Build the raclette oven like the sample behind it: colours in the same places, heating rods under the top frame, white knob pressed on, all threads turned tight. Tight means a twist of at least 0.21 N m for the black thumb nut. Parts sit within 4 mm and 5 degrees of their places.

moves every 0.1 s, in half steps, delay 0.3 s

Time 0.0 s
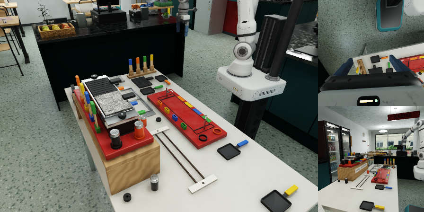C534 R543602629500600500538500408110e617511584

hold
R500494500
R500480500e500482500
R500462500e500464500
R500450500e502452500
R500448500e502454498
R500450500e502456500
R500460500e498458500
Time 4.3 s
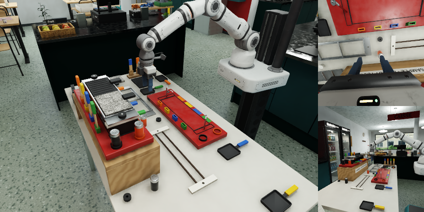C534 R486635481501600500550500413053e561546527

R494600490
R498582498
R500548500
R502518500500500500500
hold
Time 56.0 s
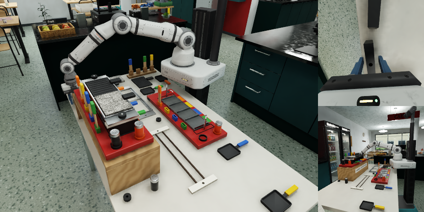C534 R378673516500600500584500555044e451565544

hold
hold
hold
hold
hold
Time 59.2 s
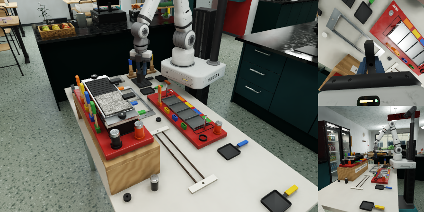C534 R485627513499600500596501471021e524497559

R605514437498530498500
R603514433500528498500
R601516429500528498500
R596518425500528498500
R594518421500528498500
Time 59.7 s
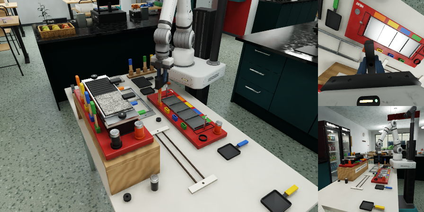C534 R512630499500600500585501447021e531498552

R592518417500528498500
R590518413498526500500
R586516412498526500500
R584516410498526498500
R581516406500526498500
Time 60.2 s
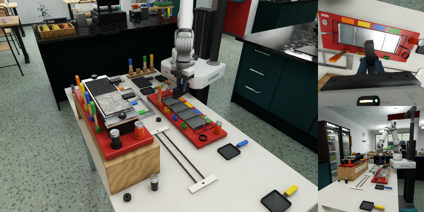C534 R536635480500600500570501428021e538503537

R575516406500524498500
R560514423500520500500
R543510444498514500500
R523504471
R507500488
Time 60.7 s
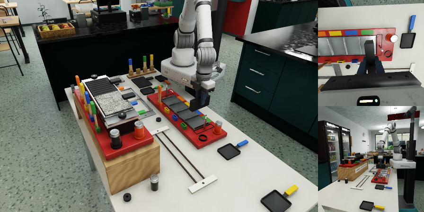C534 R555639458500600501553501415021e547512521

hold
hold
R500500500500502500500
hold
hold
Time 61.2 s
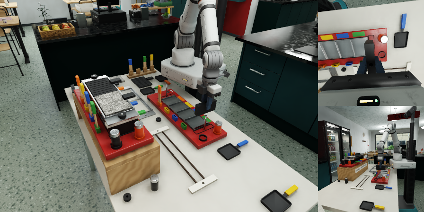C534 R558640454500600500550500414021e549514518

hold
R502500500
R504504498
R506506498500498500500
R508508498
R508508498
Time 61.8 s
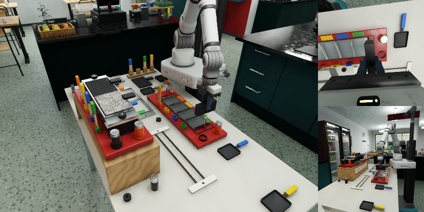C534 R558640454500600500549500413021e549515518

R506508498
R502510498
R500510500
R500512500
R500510500
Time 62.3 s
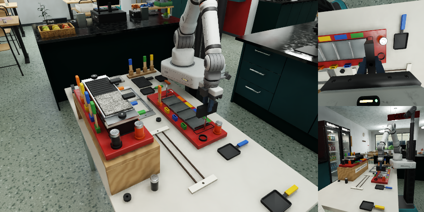C534 R560643453500600500550500413021e550516516

R500510500
hold
hold
hold
R500532500
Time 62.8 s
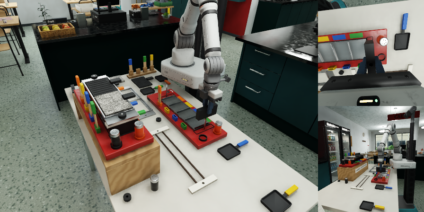C534 R560646453500600500550500413021e550517514

R500566500
R500586500
R500580500
R500556502
R500532502
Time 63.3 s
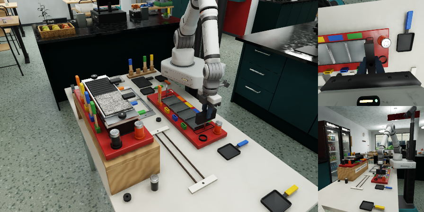C534 R560656453500600500550500413021e551523508

R500518500
R500516500
R500510500
hold
hold
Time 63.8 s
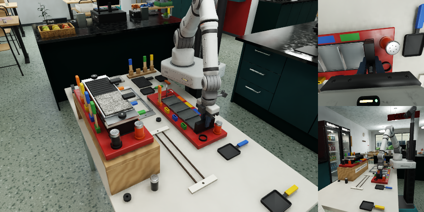C534 R560666453500600500550500413022e552529503

hold
R500500500 B500500500
hold
hold
hold
R500500500500500500512
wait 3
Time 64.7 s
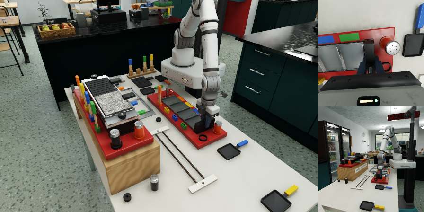C534 R560666453500600500550500413021e552529503

hold
hold
R500488500
R500472502
R500434502
R500400500
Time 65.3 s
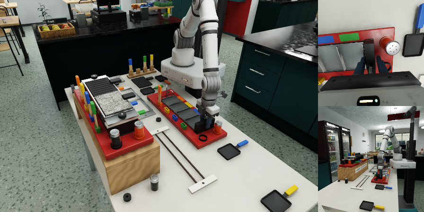C534 R560665453500600500550500413033e552529503

R498382502
R490386508502502500510
R461416528502510500500
R430450549500518500500
R409480567500524500500
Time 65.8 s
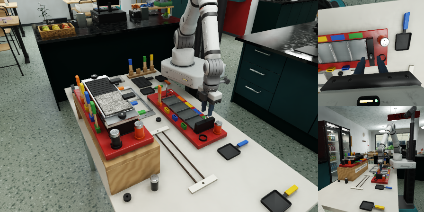C534 R559642454500600500550500413033e549515517

R403494569500526500500
R403500569502526502500
R401500567502526502500
R399500569500526500500
R399502567500526500500
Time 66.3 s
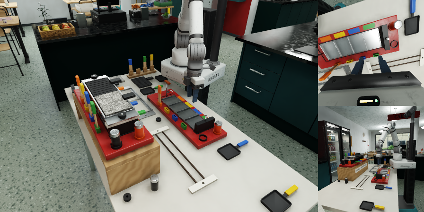C534 R538635469500600500532500405043e539506530

R399502565500526502500
R399500563502526502500
R397500563502526502500
R395500563500526502500
R395502561500526502500
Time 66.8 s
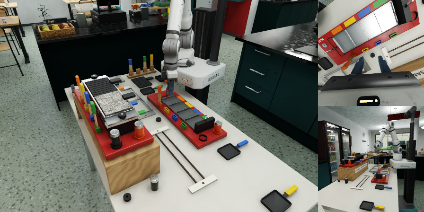C534 R512636486500600500509500400043e528503539

R395500559500526500500
R395502559502526500500
R393502557502526502500
R393500557502526502500
R393500555500526502500
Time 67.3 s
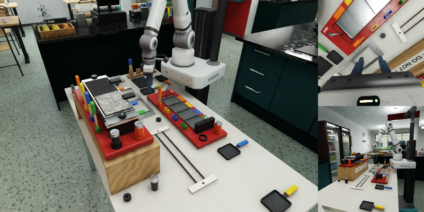C534 R485636501501600500486500401043e517502546

R391502555500526502500
R390502553500526502500
R388500552502526502500
R388500550502526500500
R388504550500526500500
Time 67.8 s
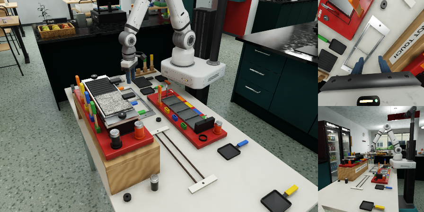C534 R458636516500600500463500407043e504505551

R388508548500526502500
R390518547500526502500
R392526545502526502500
R394534543502526502500
R394536543500524500500
